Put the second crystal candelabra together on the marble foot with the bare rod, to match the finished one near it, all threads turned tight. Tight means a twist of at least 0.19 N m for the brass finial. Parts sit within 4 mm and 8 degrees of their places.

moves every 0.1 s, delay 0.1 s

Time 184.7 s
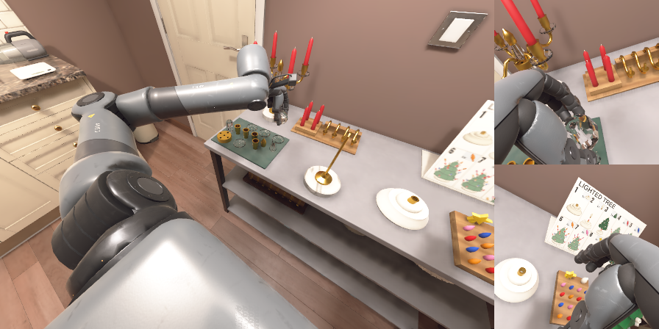C550 R621552273500600500580500560096t517487622i529606623m506607625r482607621e614523171 L534578367526596492465502406043t516485623i526427624m506425624r486457557e427555329 E538550

L535477467500502500500e537502518
L535477468
L535477468500502500500
L534478469
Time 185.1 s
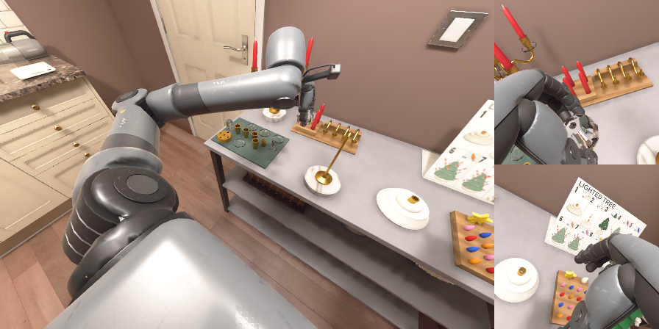C550 R621552273500600500580500560096t517487622i529606623m506607625r482607621e614523171 L549568353526596492463502407043t517485623i526427624m506425624r486457557e445555336 E538550

L531480472
L523484478
L515488485500501499500
L507494493
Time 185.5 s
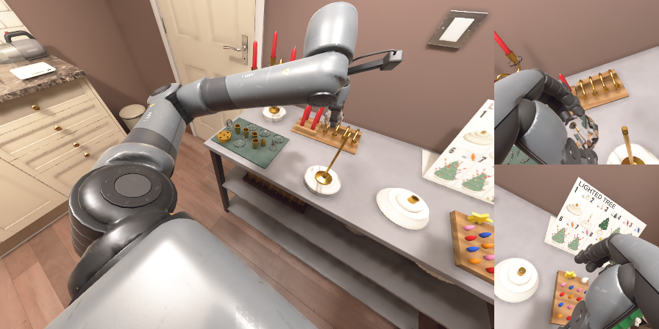C550 R621552273500600500580500560096t517487622i529606623m506607625r482607621e614523171 L561561342526596491462502407043t517485623i526427624m506425624r486457557e459554339 E538550

L502498498
hold
hold
L506500497
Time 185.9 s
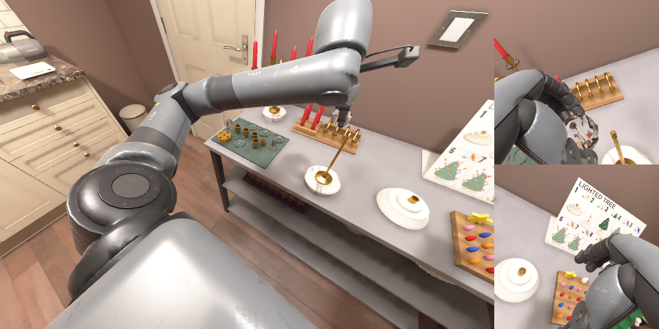C550 R621552273500600500580500560096t517487622i529606623m506607625r482607621e614523171 L563560341527596491462502408043t517485623i526427624m506425624r486457557e460554339 E538550

L513501495499500501500
L517503493
L518504493499500500500
L515504494499501500500
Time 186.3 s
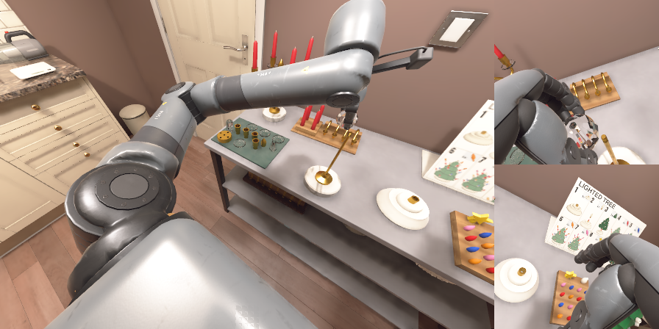C550 R621552273500600500580500560096t517487622i529606623m506607625r482607621e614523171 L568561339526596490462500408043t517485623i526427624m506425624r486457557e467554339 E538550

L510505496499501500500
L505505498
L501505499
L499505500
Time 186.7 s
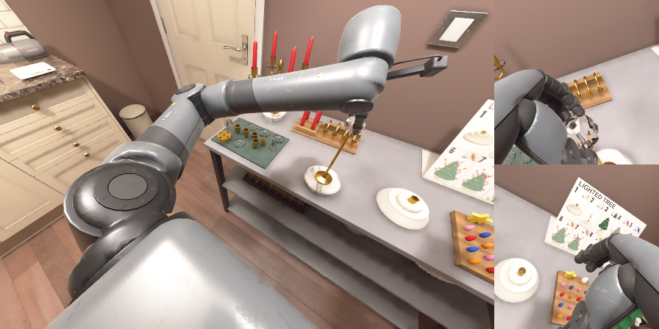C550 R621552273500600500580500560096t517487622i529606623m506607625r482607621e614523171 L573564338526596488461499408043t517485623i526427624m506425624r486457557e469555339 E538550

L499505500
hold
hold
hold
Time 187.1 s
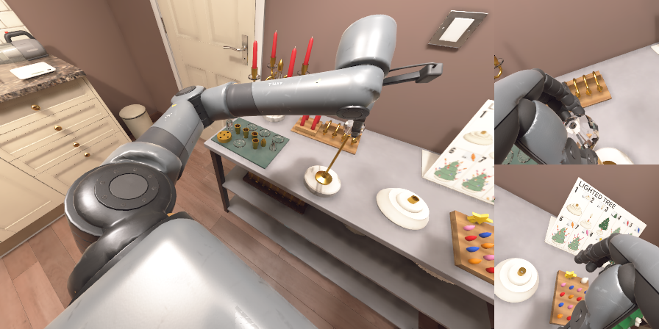C550 R621552273500600500580500560096t517487622i529606623m506607625r482607621e614523171 L572565337526596488461499408043t517485623i526427624m506425624r486457557e469556339 E538550

L500510500
L500521500e494508499
L500529500e491509499
L500538500
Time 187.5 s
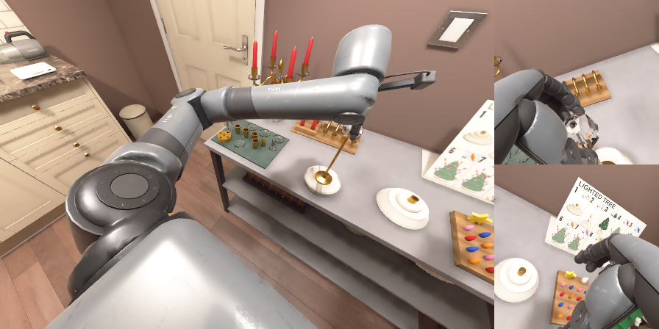C550 R621552273500600500580500560096t517487622i529606623m506607625r482607621e614523172 L572571338526596489461500408042t518485623i526427624m506425624r486457557e467559339 E538550

L501534500
L500533500499500499500
L500533500
L500533500
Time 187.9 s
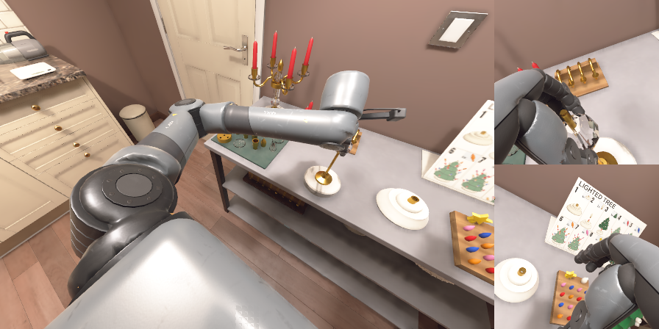C550 R621552273500600500580500560096t517487622i529606623m506607625r482607621e614523171 L572586338526596488461499408042t517485624i526427624m506426624r486457557e464566337 E538550

L501533500
L501533500
L501532500e496511496
L501531500e497510496
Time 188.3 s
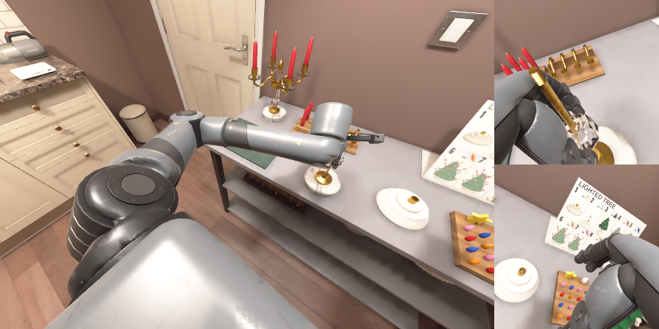C550 R621552273500600500580500560096t517487622i529606623m506607625r482607621e614523171 L572601338526596488461499408042t517486624i526427624m506426624r486457557e462572335 E538550

L501524500e498509497
L501517500
L501509500
L500507500
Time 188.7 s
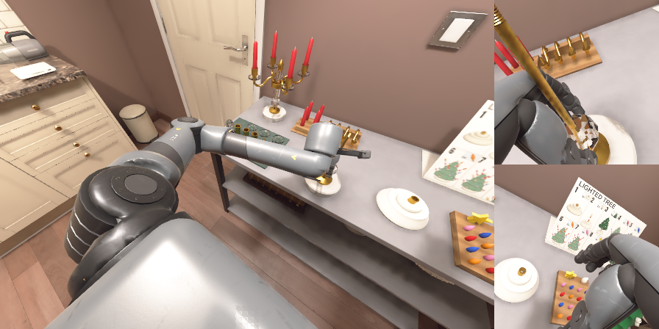C550 R621552273500600500580500560096t517487622i529606623m506607625r482607621e614523171 L572611338526596488461499408042t517486623i526428624m506426624r486457557e461575334 E538550

L501504500
L501501500
hold
hold
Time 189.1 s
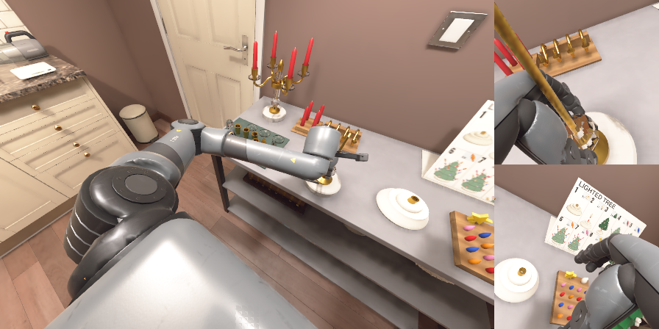C550 R621552273500600500580500560096t517487622i529606623m506607625r482607621e614523171 L572612338526596488461499408043t517486623i526427624m506426624r486457557e461575334 E538550

Lt501490499i500504499m500503499
Lt500499500i500500501m500501500
Lt500501500i500499500m500499500
Lt500501500i500498500m500498500
Lt500501500i500498500m500497500
Lt501502500i500497500m500497500
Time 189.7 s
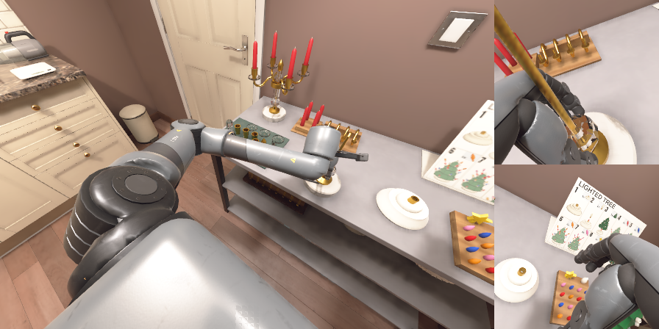C550 R621552273500600500580500560096t517487622i529606623m506607625r482607621e614523171 L572612338526596488461499408047t516488624i526425624m506423624r486457557e461575334 E538550

L500500500t501505500i501492500m500494500r500502504
Lm500494500r500502506
Lt500501500i501494500r500502507
Lr500501505
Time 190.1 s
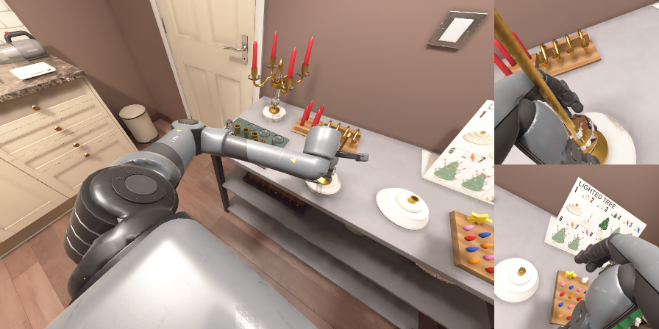C550 R621552273500600500580500560096t517487622i529606623m506607625r482607621e614523171 L572612338526596488461499408058t517492624i527418625m506417624r487459562e461575334 E538550

Lt500498500r500501504
hold
L496499502r500500502
L489496505
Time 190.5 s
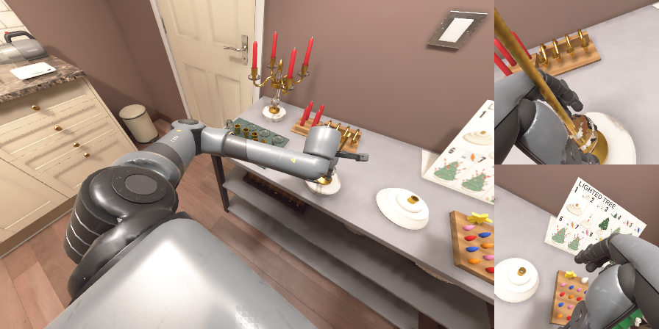C550 R621552273500600500580500560096t517487622i529606623m506607625r482607621e614523171 L572612338526596488461499408057t517491624i527417625m506417624r487460566e460575334 E538550

L482494508500499500500
L476494512500497500500
L469495519500495499500e469490498
L462495526500493499500e462484497
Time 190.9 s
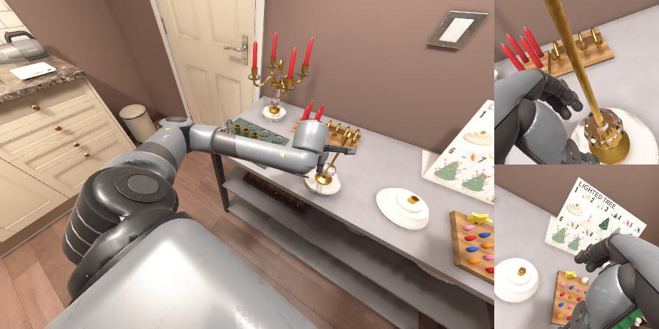C550 R621552273500600500580500560096t517487622i529606623m506607625r482607621e614523171 L562610343527596490465500406057t517490624i527417625m506416624r487460567e450572333 E538550

L458495530500493500500
L457496530500494500500
L458497530500494500500
L458497531500494500500
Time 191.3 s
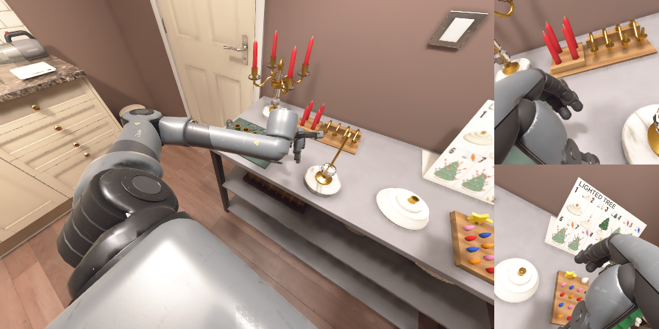C550 R621552273500600500580500560096t517487622i529606623m506607625r482607621e614523171 L543607356528596493474500403057t517490624i527417625m506416624r487460567e432564330 E538550

L458497531500494499500e467469486
L457498531500494499500
L457497532500494500500
L457498532500494500500
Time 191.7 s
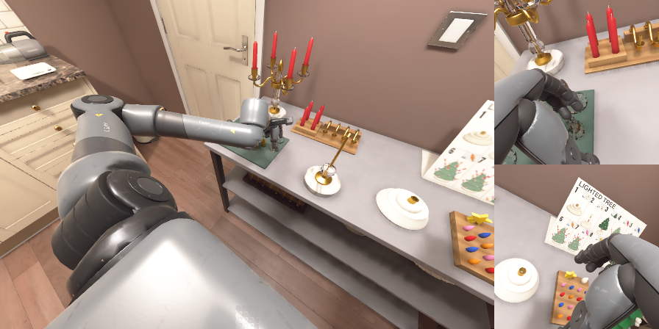C550 R621552273500600500580500560096t517487622i529606623m506607625r482607621e614523171 L524606370530595496483501401057t517490624i527417625m506416624r487460567e418550323 E538550

L458498531500495500500
L457498531500494500500
L456498531500494500500
L457499530500494500500
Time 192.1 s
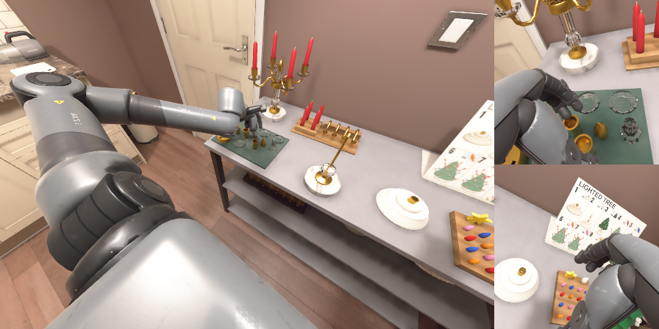C550 R621552273500600500580500560096t517487622i529606623m506607625r482607621e614523171 L505605383531595498491501400057t517490624i527417625m506416624r487460567e412537315 E538550

L457498530500494499500
L456499531500494499500
L456499531500493500500
L456500530500493500500
